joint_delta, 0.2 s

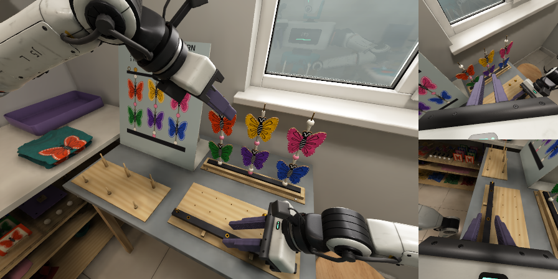R joints 80 43 -107 121 -112 29 3, 375 21 775, 12 70 -71, 99 -17 1, 38. L joints 103 47 -71 118 -96 75 39, 496 80 1072, 56 -41 -72, -60 -80 0, 23. Torso joints 270. Base. Camera 154 23 1253, 77 21 -60, 26 -96 0

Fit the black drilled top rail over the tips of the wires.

R480478493477465488519500 L499500500501499499501500 T501 B500500500
